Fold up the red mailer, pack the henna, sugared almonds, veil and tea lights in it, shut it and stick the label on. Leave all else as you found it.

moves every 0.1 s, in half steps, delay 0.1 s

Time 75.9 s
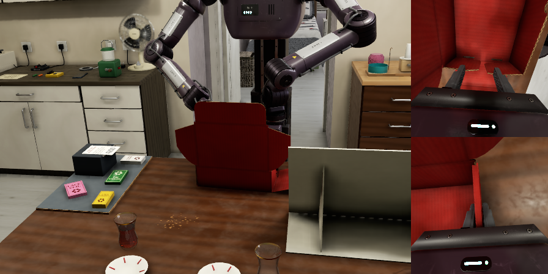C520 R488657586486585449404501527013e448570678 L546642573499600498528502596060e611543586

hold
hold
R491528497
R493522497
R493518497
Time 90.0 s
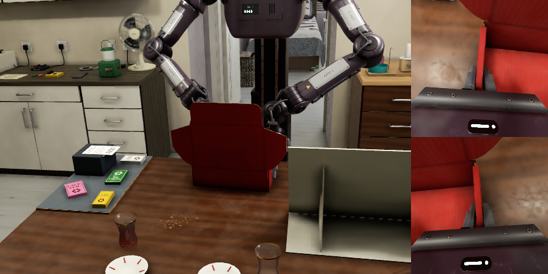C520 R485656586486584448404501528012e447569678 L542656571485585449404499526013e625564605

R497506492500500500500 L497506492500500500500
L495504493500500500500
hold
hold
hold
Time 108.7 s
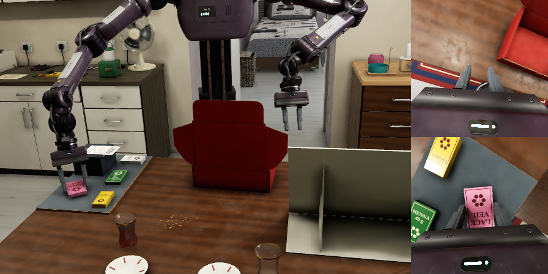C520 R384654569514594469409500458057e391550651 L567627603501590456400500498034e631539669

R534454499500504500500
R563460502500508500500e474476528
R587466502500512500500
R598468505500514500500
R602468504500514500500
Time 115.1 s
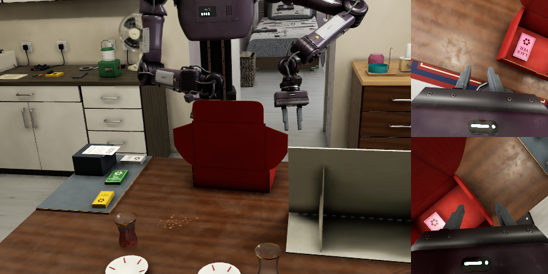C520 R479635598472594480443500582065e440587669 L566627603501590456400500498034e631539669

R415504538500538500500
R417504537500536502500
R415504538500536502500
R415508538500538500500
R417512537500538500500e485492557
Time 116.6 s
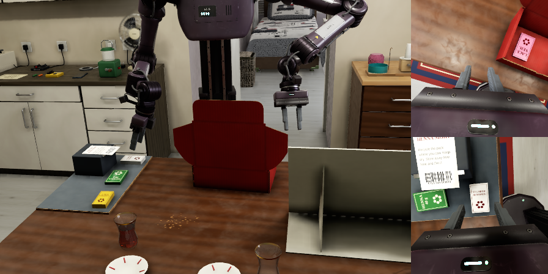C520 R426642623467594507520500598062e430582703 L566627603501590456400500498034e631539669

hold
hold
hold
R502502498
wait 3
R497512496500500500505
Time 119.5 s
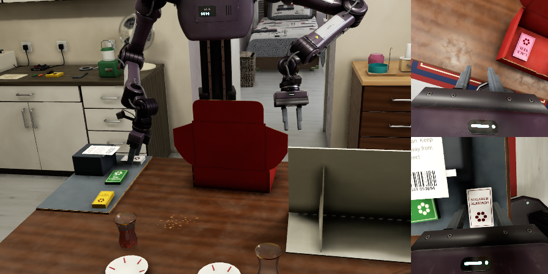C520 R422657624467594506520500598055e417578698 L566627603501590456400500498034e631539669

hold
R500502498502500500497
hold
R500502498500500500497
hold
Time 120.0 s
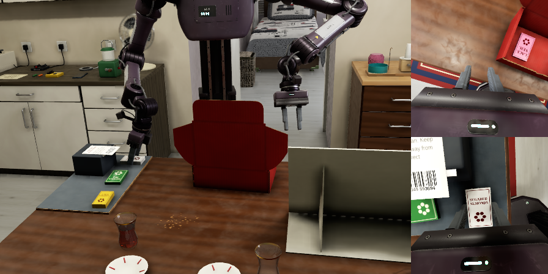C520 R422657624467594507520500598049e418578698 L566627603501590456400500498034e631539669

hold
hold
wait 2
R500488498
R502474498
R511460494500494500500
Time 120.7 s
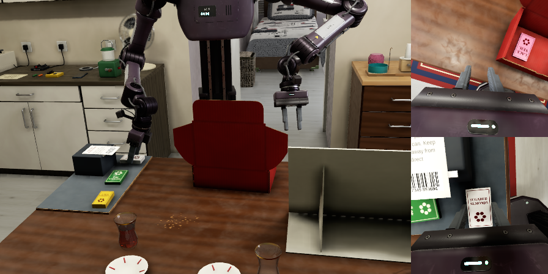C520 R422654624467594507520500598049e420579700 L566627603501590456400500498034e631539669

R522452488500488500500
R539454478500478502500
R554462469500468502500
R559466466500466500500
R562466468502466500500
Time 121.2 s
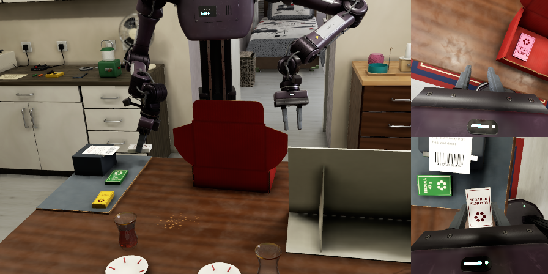C520 R434642618466594499497500600049e424581698 L566627603501590456400500498034e631539669

R564468468502464500500
R565472465500464500500
R565480463500464500500
R565488463500464500500
R567496463500466500500
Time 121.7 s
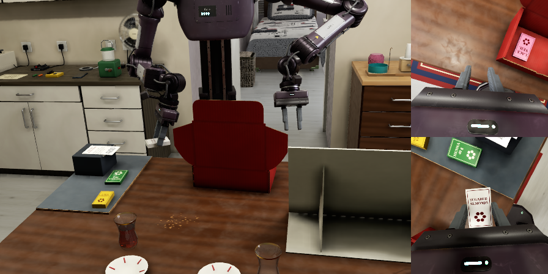C520 R452635608468594487463500593049e427584688 L566627603501590456400500498034e631539669

R569500463500466498500
R569502463500464498500
R571502462500464500500
R571502462502464500500
R571502462502464498500
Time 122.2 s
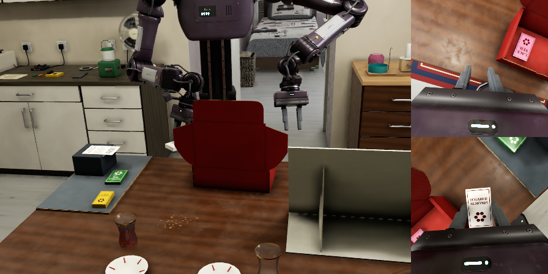C520 R472635598474594477433499574049e431585674 L566627603501590456400500498034e631539669

R569502463500466498500
R569502465500466500500
R571502464500464500500
R571502462500464498500
R569504463500466498500
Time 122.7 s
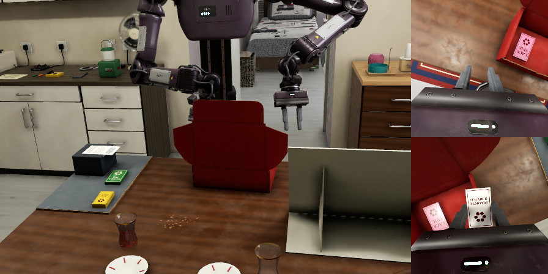C520 R492635588483594470412500548049e436583658 L566627603501590456400500498034e631539669

R565510465500466500500e522482436
R554530473500472500500e508474436
R538552482502482498500e495470444
R517572489502490498500e489474457
R501580496e491482471
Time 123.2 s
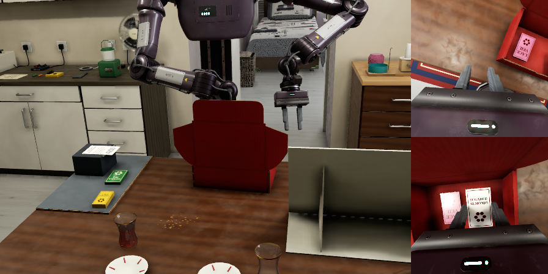C520 R505645582490594468404499527049e438576641 L567627603501590456400500498034e631539669

R496568499
R496548499
R498534500
R500524498500500500514
R500514498
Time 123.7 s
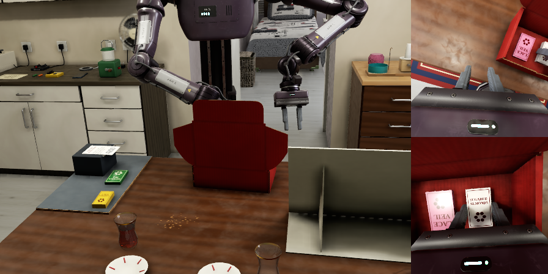C520 R504658582490594467404499527049e439575638 L566627603501590456400500498034e631539669

hold
hold
hold
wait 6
R498504500
hold
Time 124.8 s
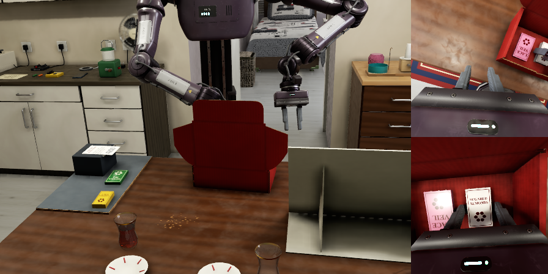C520 R504659582490594467404499527063e439575638 L566627603501590456400500498034e631539669

hold
hold
R497488496
R497470496
R500446498
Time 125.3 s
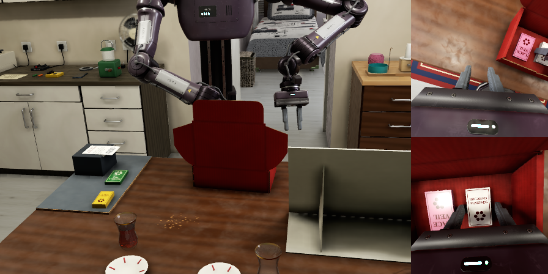C520 R504655582491594467404500527063e438575639 L566627603501590456400500498034e631539669

R500426500500500500497
R500420500
R498428498e517518528
R486452502e508514525
R471476507500500500500e490512528
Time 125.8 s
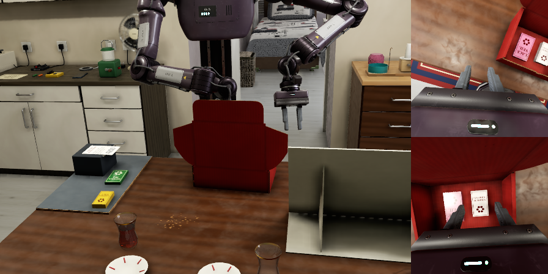C520 R503636583491594467404500527060e439579646 L567627603501590456400500498034e631539669

R444494519500498500500e463512536
R422502529500496500500
R408504535500496500500
R402502536
R400504534502496500500
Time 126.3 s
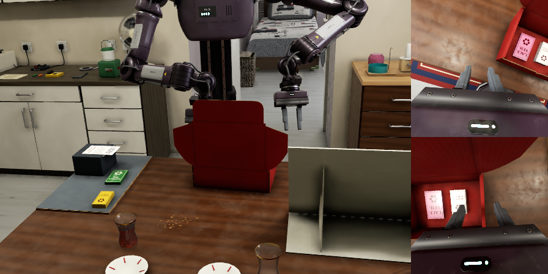C520 R482635591492594466403500524060e423580659 L566627603501590456400500498034e631539669

R399504528e409464537
R400504506500496502500
R402504481500496502500
R408502456500496500500
R415502438500496500500
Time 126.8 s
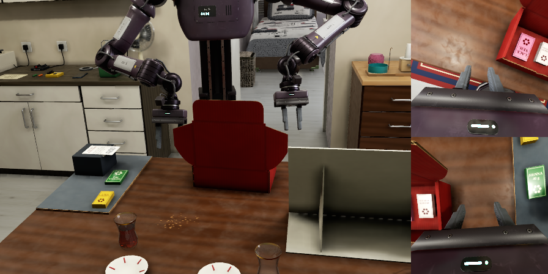C520 R455635590493594466402500520060e401568664 L566627603501590456400500498034e631539669

R420502428500496500500
R422502427502496500500
R420502428500496500500
R420502430500496500500
R422502429500496500500
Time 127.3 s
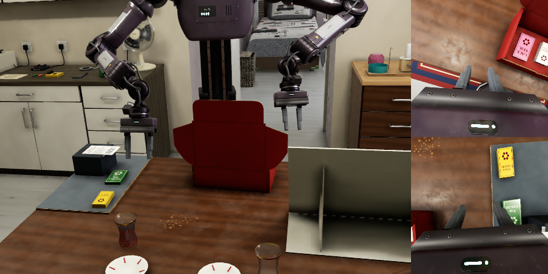C520 R432635571495594466401500516060e397562659 L566627603501590456400500498034e631539669

R422502429
R424502431500498500500
R431504436500496500500
R450516453
R471532472500498500500
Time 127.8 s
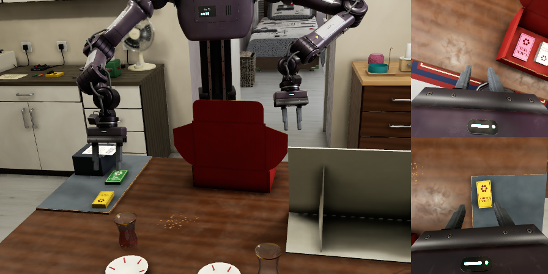C520 R413636554496594467401500513060e399559649 L566627603501590456400500498034e631539669

R488536488
R497532496498498502500
R502520498
R502508500500500500500
R500502498
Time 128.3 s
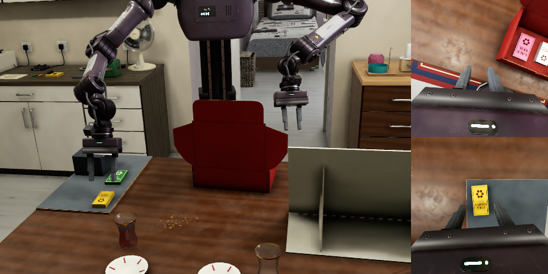C520 R412643553496594466401500512060e401560648 L566627603501590456400500498034e631539669

hold
hold
hold
L502502498
R502502498
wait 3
R499512494
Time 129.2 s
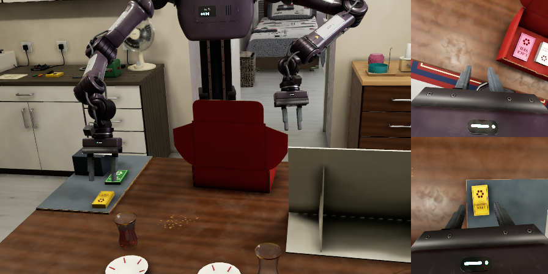C520 R412643553496594466401500512060e401560648 L566627603501590456400500498034e631539669

R499524492
R498540490
R498552486
R498550488
R498538490
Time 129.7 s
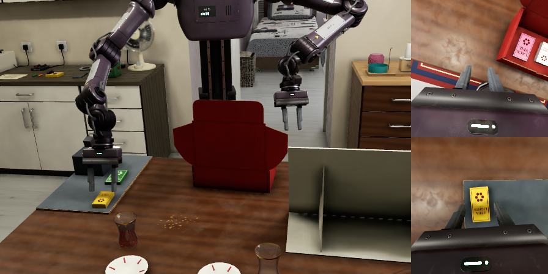C520 R411653550496594466401500512060e406563644 L566627603501590456400500498034e631539669

R499528492
R499522494
R499512494
R499504496
hold
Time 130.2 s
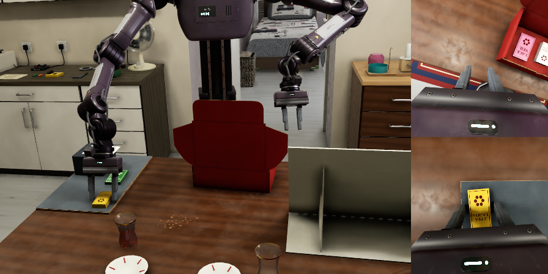C520 R411657549496594466401500512060e409563642 L566627603501590456400500498034e631539669

R500504498500500500497
hold
hold
hold
R502502498500500500497
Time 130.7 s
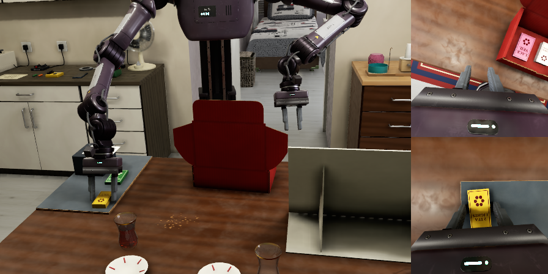C520 R411657549496594466401500512057e409563642 L566627603501590456400500498034e631539669

hold
R500502500500500500497
hold
R500502498500500500497
hold
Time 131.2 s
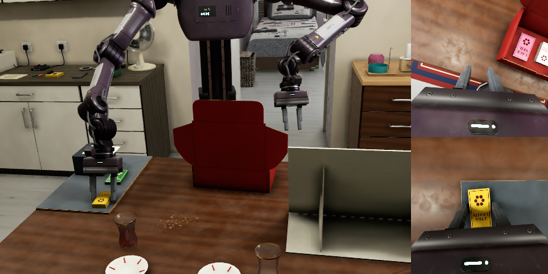C520 R411657549496594466401500512048e408563642 L566627603501590456400500498034e631539669

R500502498502500500497
hold
R500502498500500500497
hold
R500504498500500500497
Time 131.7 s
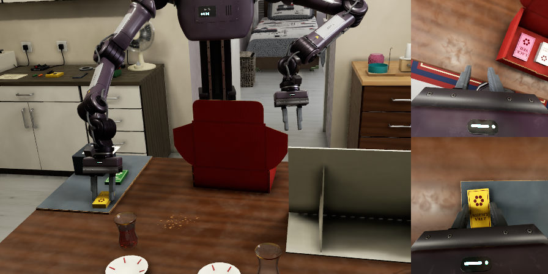C520 R411657549496594466401500512042e408563642 L566627603501590456400500498034e631539669

hold
hold
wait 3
R500490498
R500474498e479490507
R499452496
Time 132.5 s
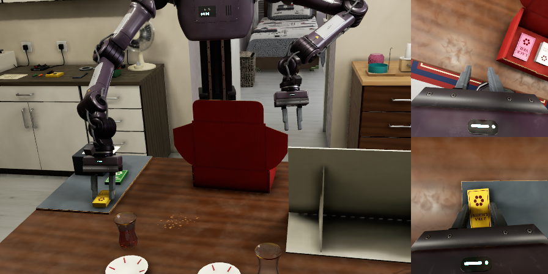C520 R411653549496594466401500512042e407562643 L566627603501590456400500498034e631539669

R502434498500502500500
R505426503
R512428512500502500500
R533450529500502500500
R552478546502504500500
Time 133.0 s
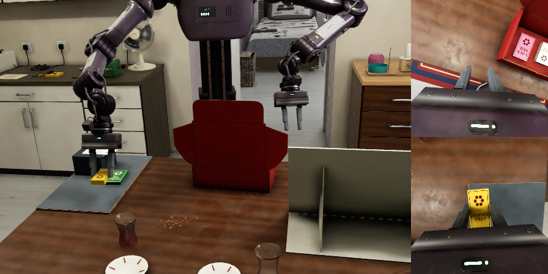C520 R416635554495594466401500514042e399559648 L566627603501590456400500498034e631539669

R566494558
R573500565500502500500
R576504569500502500500
R578504569500504500500e497510531
R578504569
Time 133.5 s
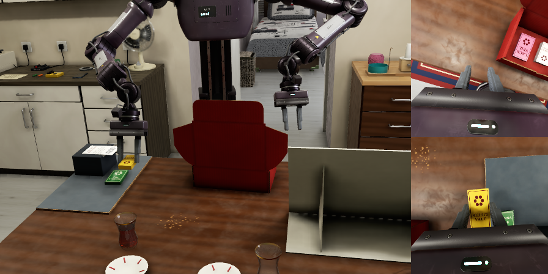C520 R435635571494594466401500517042e397563658 L566627603501590456400500498034e631539669

R576504569502502500500
R576504569502504500500
R578504569
R579504564500502500500
R583502554500504500500
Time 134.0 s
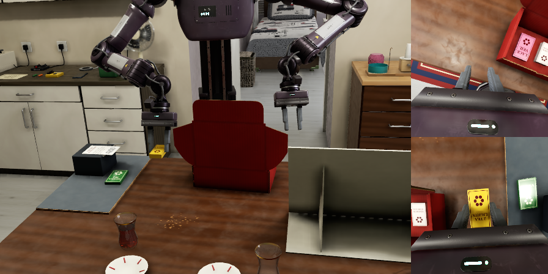C520 R456635591493594466402500520042e402569664 L566627603501590456400500498034e631539669

R592502530
R598502505502502500500e578546482
R600504482502504500500e588540468
R598502468e587530460
R598502464500502500500e582518457
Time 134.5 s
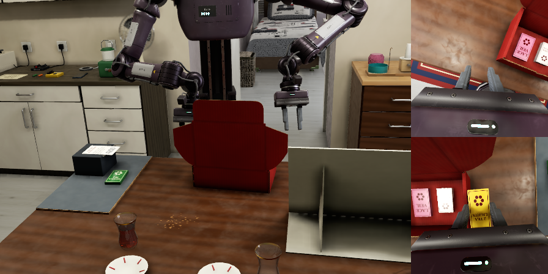C520 R483635591492594467403500523042e424580658 L567627603501590456400500498034e631539669

R598502464500502500500e578508453
R598502464500504500500e575498448
R595502463
R595500463500502498500 L500502498
R594504465500502498500
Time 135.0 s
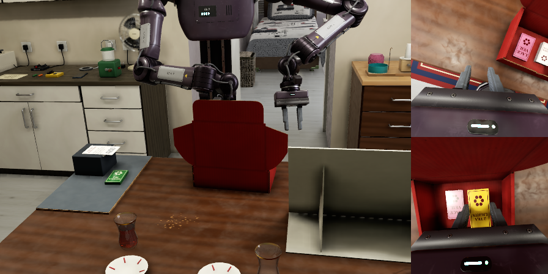C520 R511635581491594467403499526042e446578643 L567627603501590456400500498034e631539669

R578520471500502498500
R559538478500502498500
R532560487
R511574492
R497568496e508490487
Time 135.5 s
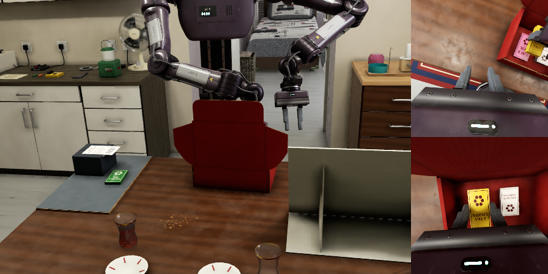C520 R525649576490594467404499527042e457572634 L567627603501590456400500498034e631539669

R496550499
R498534498
R498526498500500500514
R498516498
hold
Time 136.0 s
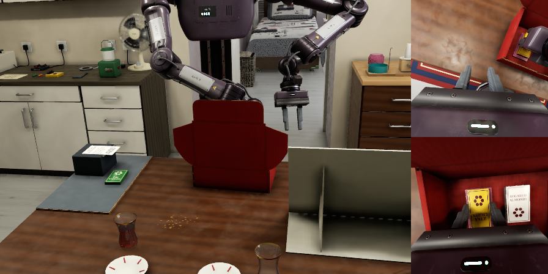C520 R525656576490594467404500527042e459571633 L567627603501590456400500498034e631539669

hold
hold
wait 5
R498502500
L496502499
hold
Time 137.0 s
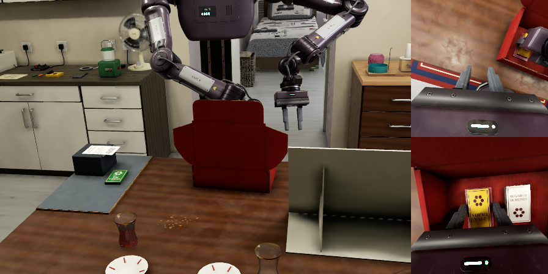C520 R525656576490594467404500527056e459571633 L567627603501590456400500498034e631539669

hold
hold
R500490498
R500474498
R498450498
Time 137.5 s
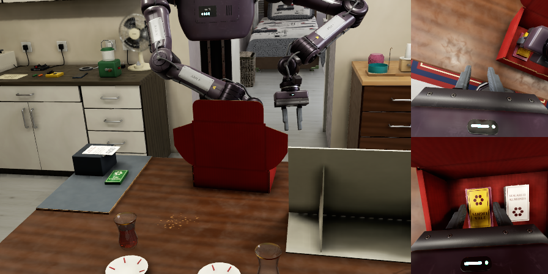C520 R525653576490594467404500527056e458571633 L566627603501590456400500498034e631539669

R496430501500500500517
R484426501502500500500
R468432501e479518522
R439446501504498499500e470524531
R415460503506496499500
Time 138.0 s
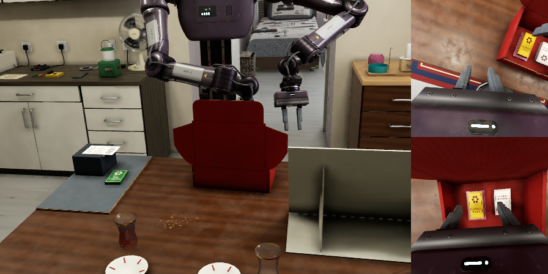C520 R515632577492595469403500526073e452576639 L567627603501590456400500498034e631539669

R406466505
R404468505504498499500
R402472505506496501500e505534582 L500500498
R400478506506496501500e512530587
R398488508506498501500e512522575
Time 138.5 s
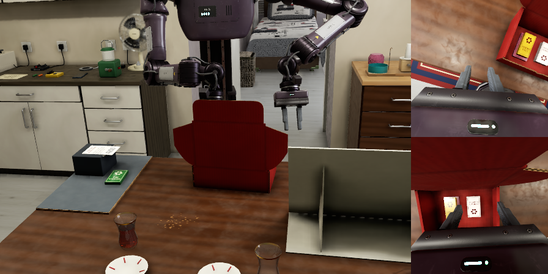C520 R491624579494596472403500523073e449585659 L566627603501590456400500498034e631539669

R396496508506498501500e510514561
R398500506506496499500e512508551
R397504504506496499500e516506540
R398504506506498499500e519504531
R400504506506498501500
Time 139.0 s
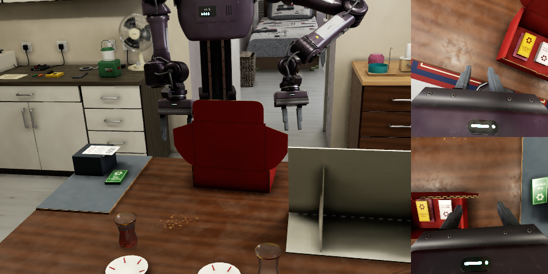C520 R460623582496597478402500520073e454587671 L566627603501590456400500498034e631539669

R400512506506496501500
R402522505504496499500
R404532505504496499500
R406542505506498501500
R410548506506498499500
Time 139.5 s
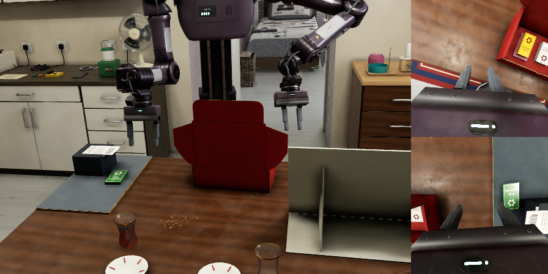C520 R436630584497598482401500516073e452587671 L566627603501590456400500498034e631539669

R412550506504496499500
R420548505504496499500 L500502498
R428544505504498499500
R448532502
R470520501502498502500
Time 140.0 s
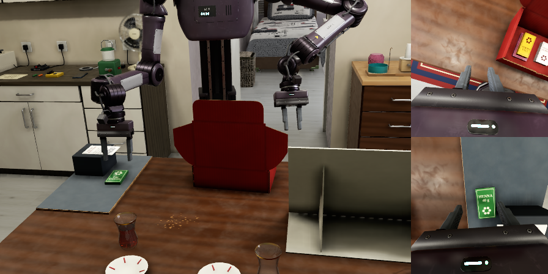C520 R415642586498599486401500514073e437586671 L566627603501590456400500498034e631539669

R488510498
R497502496500500500500
R500502498
hold
R500502498500502500537
R500498498500506500500
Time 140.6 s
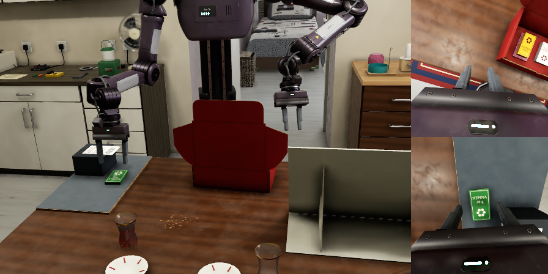C520 R413643586498599486401500513073e435586671 L566627603501590456400500498034e631539669

R502492498500510502500
R502484498498518502500
R502478500496528503500
R502474500497534505500
R502472500499534504500
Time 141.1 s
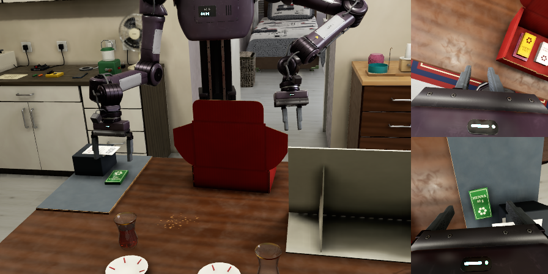C520 R413638586493599485405498531110e439587673 L566627603501590456400500498034e631539669

R502472500499534504500
R502472500497534505500
R502472500497534505500
R502470500497534505500
R502472500497536505500
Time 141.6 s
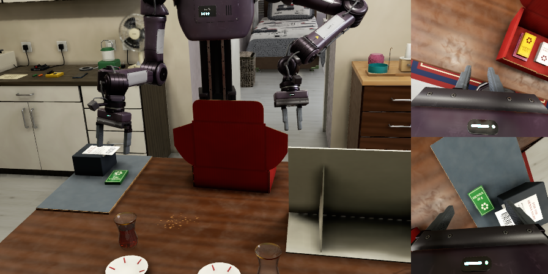C520 R414629587484598486421496561110e442587674 L566627603501590456400500498034e631539669

R502474500496536503500
R505486503496534503500
R509500507499534504500
R507516505499534504500
R504528499497534505500
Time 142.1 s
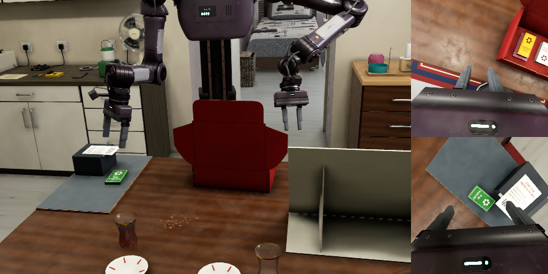C520 R416625588476597490449496586110e439587677 L566627603501590456400500498034e631539669

R500534498497534505500
R500534498497534505500
R502534500496534503500
R502534500496534503500
R502532500497534505500
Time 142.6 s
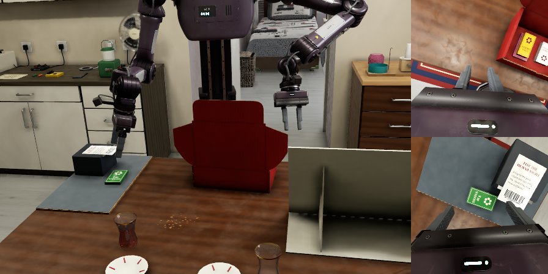C520 R416634588470595496477497597110e429585677 L566627603501590456400500498034e631539669

R502532500497534505500
R502532500496532503500
R500530500496530503500
R502522500498522502500
R502514498500514502500
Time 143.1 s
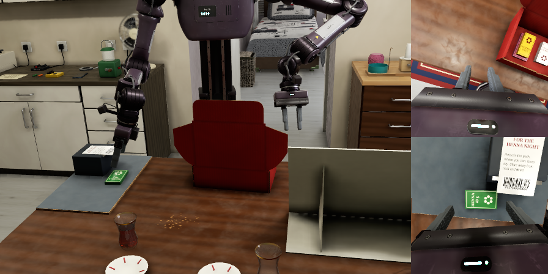C520 R417642589467594503508500600110e426584675 L566627603501590456400500498034e631539669

hold
hold
hold
R498512500
R494524501
